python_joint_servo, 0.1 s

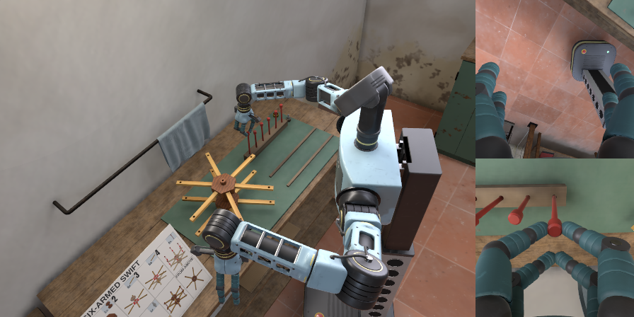R joints 52 60 -51 79 69 -88 -48, 528 -427 194, 8 -1 -100, 49 87 3, 11, tips 19 -13 130, 19 14 131, -19 7 128, -19 -6 128. L joints 2 120 14 98 -57 99 -76, 390 418 482, 0 0 -100, 0 -100 0, 112, tips 19 66 131, 19 -66 131, -19 -66 131, -19 66 131. Torso joints 787. Base. Camera 199 839 1404, 20 -65 -73, -98 -17 -11
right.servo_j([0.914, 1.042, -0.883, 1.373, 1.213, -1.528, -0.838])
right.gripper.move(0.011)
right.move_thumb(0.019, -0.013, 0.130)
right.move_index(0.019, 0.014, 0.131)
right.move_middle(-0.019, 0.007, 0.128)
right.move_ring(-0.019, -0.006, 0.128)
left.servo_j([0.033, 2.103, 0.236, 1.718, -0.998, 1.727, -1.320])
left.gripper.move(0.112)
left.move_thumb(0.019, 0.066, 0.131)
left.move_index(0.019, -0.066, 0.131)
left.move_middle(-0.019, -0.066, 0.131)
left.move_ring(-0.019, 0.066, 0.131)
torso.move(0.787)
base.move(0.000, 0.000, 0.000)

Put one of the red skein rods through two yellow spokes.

right.servo_j([0.994, 1.075, -0.846, 1.467, 1.247, -1.670, -0.757])
right.gripper.move(0.000)
right.move_thumb(0.019, -0.005, 0.127)
right.move_index(0.019, 0.000, 0.125)
right.move_middle(-0.019, 0.001, 0.125)
right.move_ring(-0.019, 0.000, 0.125)
